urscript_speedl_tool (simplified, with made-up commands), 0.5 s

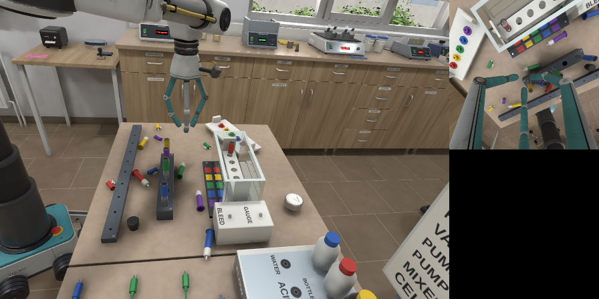R -75 372 666, 1 100 0, -78 1 -62, 30, tips 0 -21 200, 19 11 199, -18 11 199. Base. Camera 526, 6 55 83, 100 -10 0

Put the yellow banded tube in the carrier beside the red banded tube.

speedl(in_tool([-0.039, 0.045, 0.029, 0.00, 0.00, 0.00]), a=5)
rq_move(212)
set_thumb([0.000, 0.000, 0.000])
set_index([0.000, 0.000, 0.000])
set_middle([0.000, 0.000, 0.000])
set_base([0.000, 0.000, 0.000])
